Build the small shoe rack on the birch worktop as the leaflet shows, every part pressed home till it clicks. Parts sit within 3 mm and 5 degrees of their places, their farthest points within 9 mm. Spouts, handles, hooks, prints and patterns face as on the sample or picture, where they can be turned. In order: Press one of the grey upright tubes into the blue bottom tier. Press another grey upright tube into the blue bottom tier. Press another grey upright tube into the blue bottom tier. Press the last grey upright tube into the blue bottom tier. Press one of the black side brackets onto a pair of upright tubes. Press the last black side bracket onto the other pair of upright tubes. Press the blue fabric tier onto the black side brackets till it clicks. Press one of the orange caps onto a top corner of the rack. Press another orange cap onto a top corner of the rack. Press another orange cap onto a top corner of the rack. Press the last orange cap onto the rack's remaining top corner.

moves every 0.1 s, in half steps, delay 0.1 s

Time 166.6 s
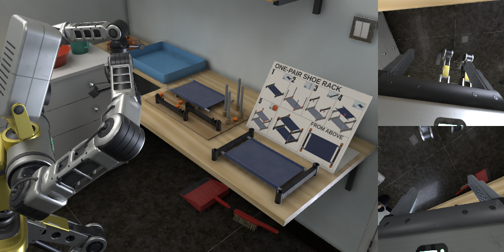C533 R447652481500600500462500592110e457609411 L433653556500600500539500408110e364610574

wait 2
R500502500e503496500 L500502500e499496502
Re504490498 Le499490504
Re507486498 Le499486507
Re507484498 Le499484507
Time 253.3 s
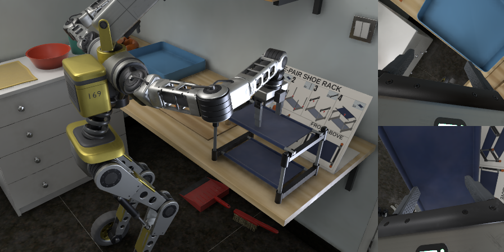C533 R561662510501600501576499565098e511615457 L415651720504596529590510457110e361631665

R500518500500500500503
R498512498
hold
hold
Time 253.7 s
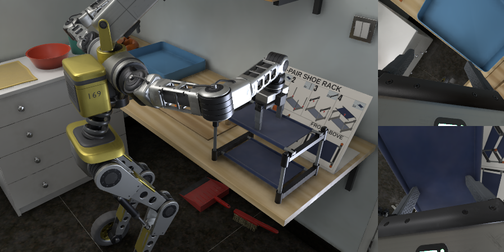C533 R562665510500600500576500565101e512615458 L415650719504596529590509457110e361631665

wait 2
R500514500
R500522500
R500528498
R500534498
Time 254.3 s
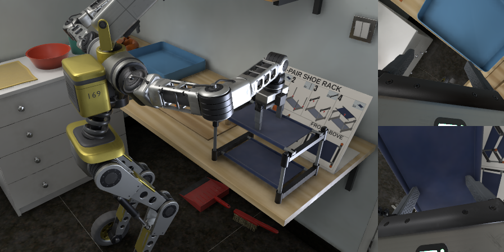C533 R562665510500600500576500565101e512615458 L415650719504596529590509457110e361631665

R500534498
hold
hold
R500518500
R498498502e496494498
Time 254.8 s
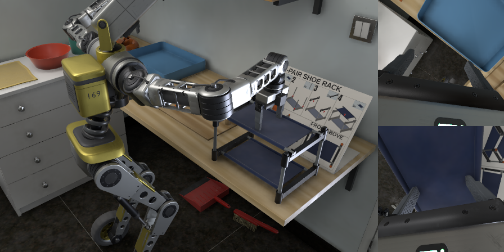C533 R562665510500600500576500565101e512615458 L415651719504596529590509457110e361631665

R490476516502504500500e496484500
R477454533504510498500
R461456557504516496500
R450472577506520494500
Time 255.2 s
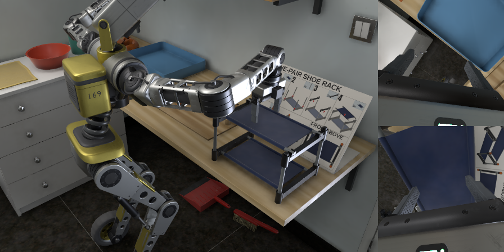C533 R558659515501600502579498561101e512612458 L415650719504596529590509457110e361631665

R444486587508520494500
R442494589510520496500
R442500589510522498500e513472530
R444502587510522498491e515468538
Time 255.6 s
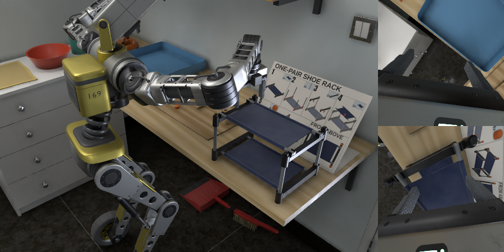C533 R546656534505600507588492547101e515609463 L415650719504596529590510457110e361631665

R442506587510522498500e517472544
R442512587512520500492e519474550
R444516587512520500500
R444518587510522500493
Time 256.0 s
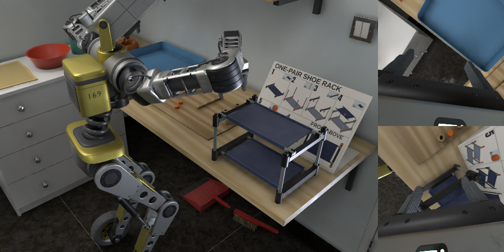C533 R533658553508599513594488532084e518602473 L415650719504596529590510457110e361631665

R442522587510522502500
R444524585512520502492e514478576
R444528583512520502500e510480580
R444532583510522504493e508486588
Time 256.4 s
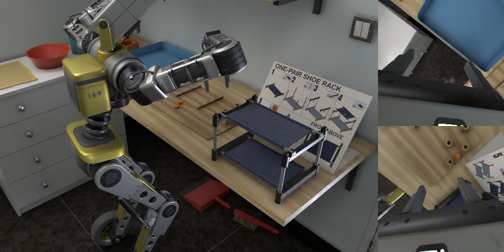C533 R521663572510598519598487516069e522596489 L415650719504596529590510457110e361631665

R446534585510522504500e506492592
R448536583510520504493e502496594
R448540579510520504500e496502596
R448544579510520504496e490508596
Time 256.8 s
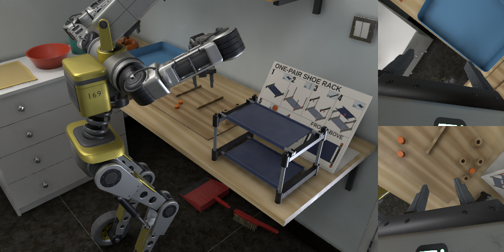C533 R508671590510596524599490499055e523594510 L415650719504595529590510457110e361631665

R448546579508520504500
R450548577508522504500
R452550575508522504500
R452554573508520506500
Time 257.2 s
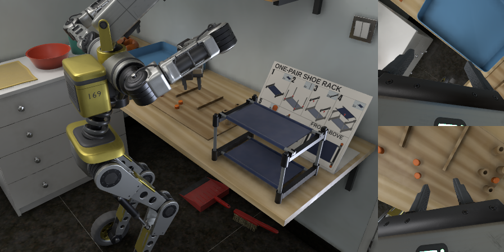C533 R497682608511595528598493483051e520597531 L415650719504596529590510457110e361631665

R454556569508518506500
R458554563508518504500
R469544549506516502500
R479532535504510502500e475524541
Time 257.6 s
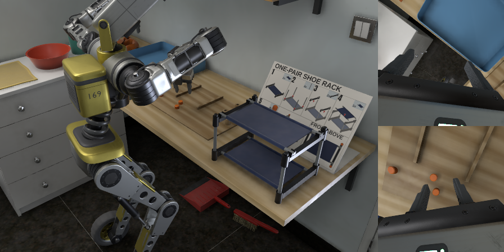C533 R487694622512594531595498469051e514606549 L415650719504596529590510457110e361631665

R487526522502508502500
R490522514502506502500
R494512508
hold
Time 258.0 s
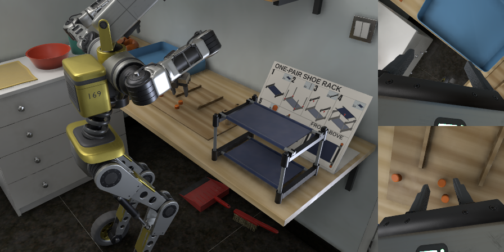C533 R484699627512594532593500464051e510611556 L415650719504596529590510457110e361631665

hold
hold
R500512498
R500526498
R500538500
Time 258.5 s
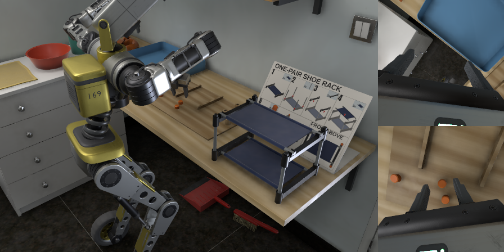C533 R484701627512594532593500464051e510612556 L415650719504596529590510457110e361631665

R500540500
R500534500
R502524500e502520502
R500512500e504514498
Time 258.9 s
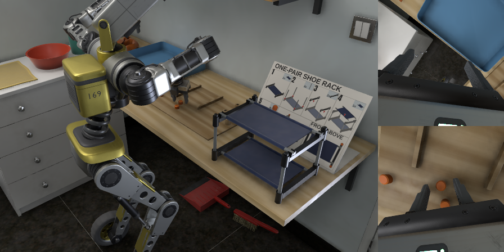C533 R484709627512594532593500464051e510617558 L415650719504596529590510457110e361631665

Re502504498
hold
R500500500500500498460
R500500500500500500460
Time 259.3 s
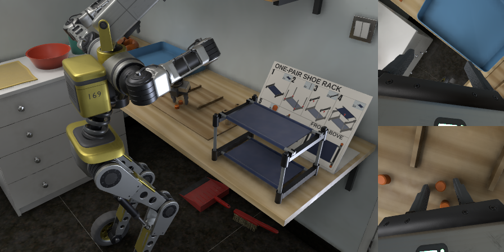C533 R484710627512594532593500464046e510619558 L415650719504596529590510457110e361631665

R500500500500500500470
hold
hold
hold
R500486500
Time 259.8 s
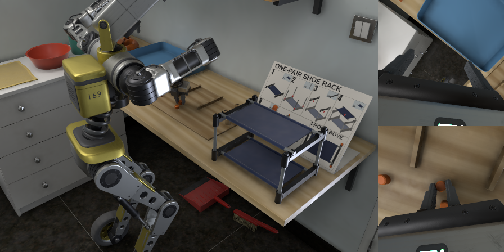C533 R484710627513594532593500464021e510619558 L415650719504596529590510457110e361631665

R502470496
R516456480500504500500
R533446461500508500500
R545438447500510502500
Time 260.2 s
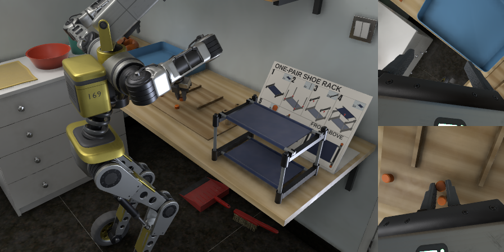C533 R486702624513594532592500462021e511615555 L415651720504596529590509457110e361631665

R552438437500512502500
R554440433500512500500
R556442433500512500500
R558444433498512500500e520456416
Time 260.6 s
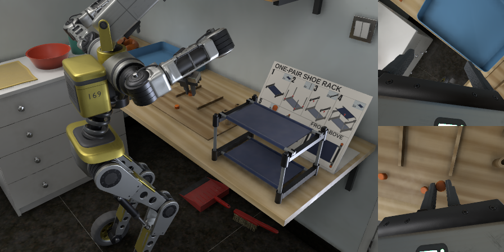C533 R498688610515594531589501454021e519604539 L415650719504596529590509457110e361631665

R560446433498512500500e514460414
R562448433500512498500e510470408
R562450431500512498500e506478406
R564452430498512500500e502484406
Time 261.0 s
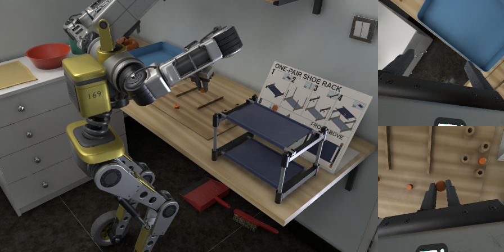C533 R511676595519594530584500446021e523596519 L415651719504596529590509457110e361631665

R564454432498512500500
R566458432500512500500
R566458430500512498500
R568460428498512498500
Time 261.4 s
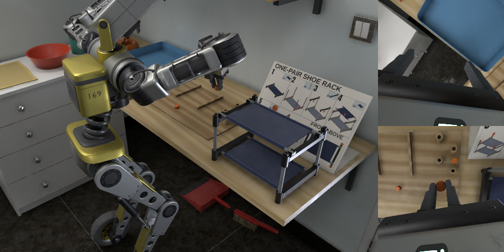C533 R525666580521594528579501439021e523594498 L415651720504596529590509457110e361631665

R568464430498512500500e484508426
R570466430498514500500e482510432
R572468428498514498500e482516436
R572472428498512498500e481520442
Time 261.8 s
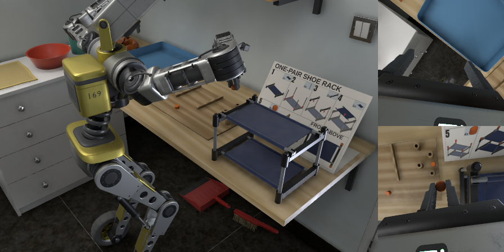C533 R540658564524594525573500431021e520597480 L415650719504596529590509457110e361631665

R572476428498512500500e483520450
R574478428500512500500e485522456
R574480426500512500500
R574484426498512500500e493530472
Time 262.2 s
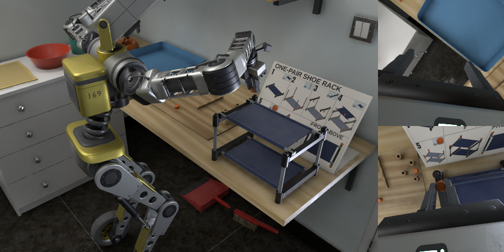C533 R556653547526594523566500425021e516601469 L415650719504596529590509457110e361631665

R574488428498512498500
R576492428498512498500
R576492426500512500500
R576498426500514500500
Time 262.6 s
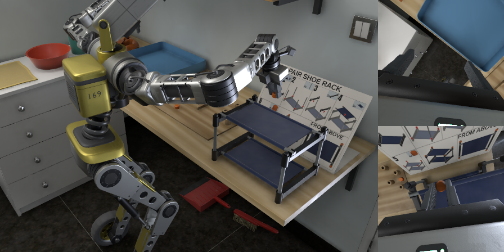C533 R573650531528594520559499419021e514607463 L415650719504596529590510457110e361631665

R576502426500512500500
R576504428500512500500
R574508428500512500500e508498512
R572512432500512498500
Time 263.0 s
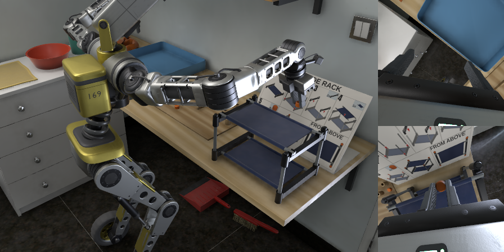C533 R590651515529594517551500414021e515609463 L415650719504596529590509457110e361631665

R568514436500512498500
R555516447500510500500
R541514463500506500500
R529514475500504498500
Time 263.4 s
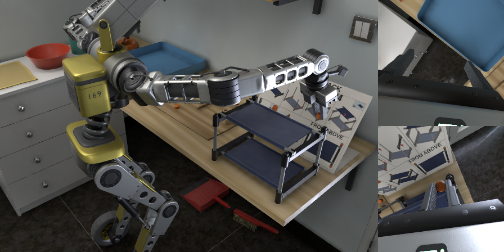C533 R603654501530594516545501411021e518610468 L415650719504596529590510457110e361631665

R518512482500504498500
R510508490
hold
hold
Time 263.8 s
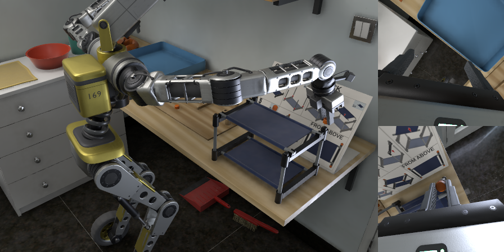C533 R607656498531594515543500410021e520611470 L415650719504596529590510457110e361631665

hold
R498510500
R498520500
R498522500
R500518500
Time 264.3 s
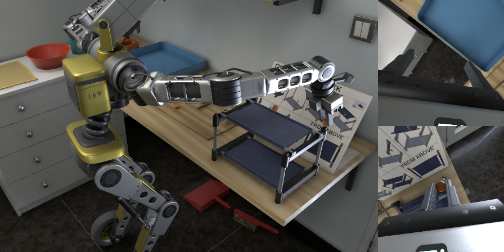C533 R606658498531594515543500410021e520612470 L415650719504596529590510457110e361631665

R500518500
R500520500
R500514500
R500506500498500502500
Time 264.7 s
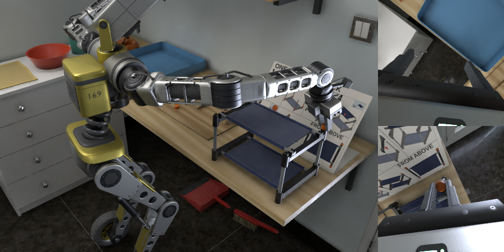C533 R606662498531594515543500410021e520613469 L415650719504596529590510457110e361631665

hold
hold
R500512500
R500520500
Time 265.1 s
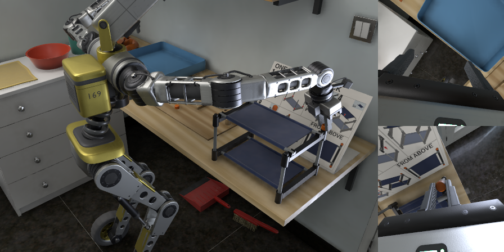C533 R606662499531594514543500410021e520613470 L415651719504596529590509457110e361631665

R500526500
R500532498
hold
hold
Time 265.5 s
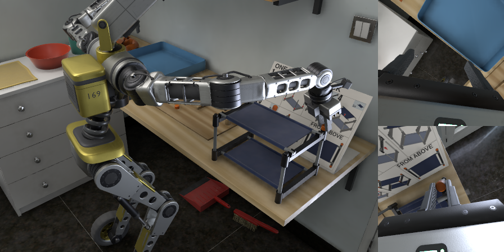C533 R606663498532593515543500410021e520614469 L415651720504596529590509457110e361631665

R500524500
R500518500
R500510500
R500504500500500502513
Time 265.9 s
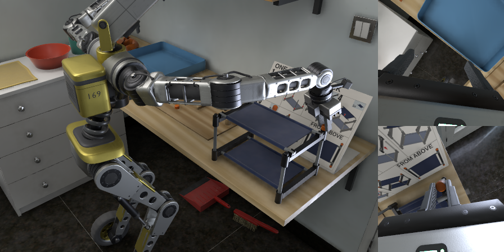C533 R606663498532594515543500410021e520614469 L415651719504596529590509457110e361631665

R500502500
R500498500
R498480502
R492464506500498502500
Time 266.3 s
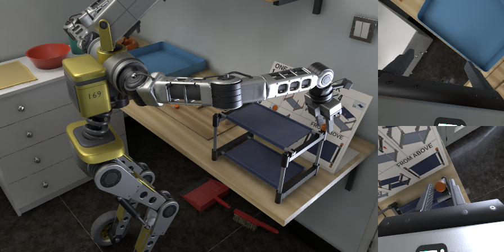C533 R606662498531594515543500410034e520614469 L415650719504596529590510457110e361631665

R466458519498498504500
R437460536496498504500e475478469
R419468548496496504500
R413480556498496506500
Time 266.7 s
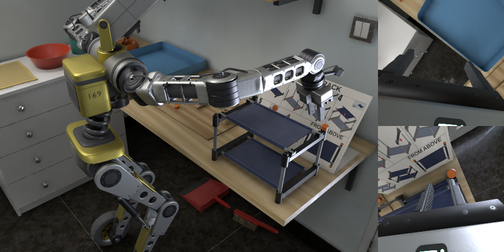C533 R597654504529595513544499410034e517610466 L415650719504596529590510457110e361631665

R413490560498496508500
R412494564496496508500
R414500566496496506500
R416504568498496506503e498486504
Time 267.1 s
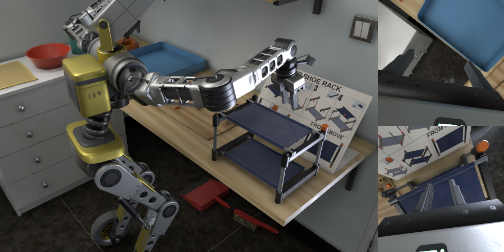C533 R577651517524596511547499412034e513609461 L415650719504596529590510457110e361631665

R416510570498496508500
R418512570496496508500
R420516570496496506500
R422518572498496506503
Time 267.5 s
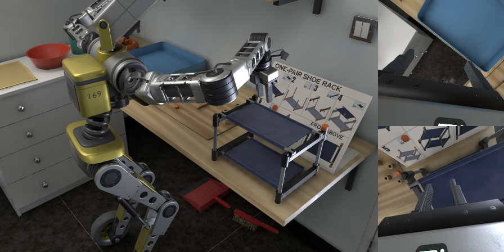C533 R559653533520598509549498413037e514606463 L415650719504596529590510457110e361631665

R424522572498496506500e517472542
R424524572498496506500
R426526572498496506500
R426528572496496506505
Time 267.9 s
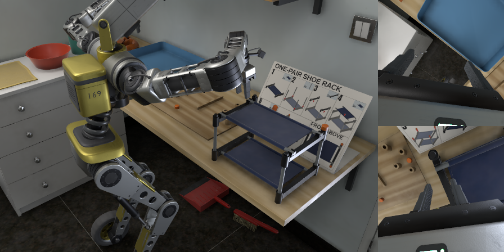C533 R542658549516598507552498415040e518601472 L415650719504596529590510457110e361631665

R428530574496496506500
R430532574498496506500e516478582
R430536572498496506500
R430536572498496504504
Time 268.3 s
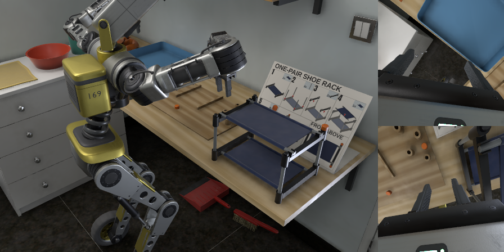C533 R527665565512599505554497416045e522596489 L415650719504596529590510457110e361631665

R432538572498496504500
R434540572498496504500
R436542572498496506500e496508598
R436542574500496506500
